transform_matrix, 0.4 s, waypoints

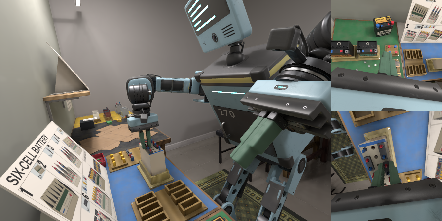R 506 -96 140, 0 1 -100, 100 1 0, 13. L 495 342 284, 69 -17 -70, -24 -97 0, 0. Base. Camera 675 485 408, -41 -88 -22, -89 44 -10
right matrix: -0.007 1.000 0.001 0.506 1.000 0.007 0.005 -0.096 0.005 0.001 -1.000 0.140; gripper: 0.013
left matrix: 0.681 -0.242 0.691 0.495 -0.168 -0.970 -0.174 0.342 0.713 0.002 -0.702 0.284; gripper: 0.000
base: 0.000 0.000 0.000

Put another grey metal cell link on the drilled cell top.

right matrix: -0.007 1.000 -0.001 0.506 1.000 0.007 -0.003 -0.097 -0.003 -0.001 -1.000 0.139; gripper: 0.028
left matrix: 0.681 -0.242 0.691 0.496 -0.168 -0.970 -0.174 0.342 0.712 0.002 -0.702 0.284
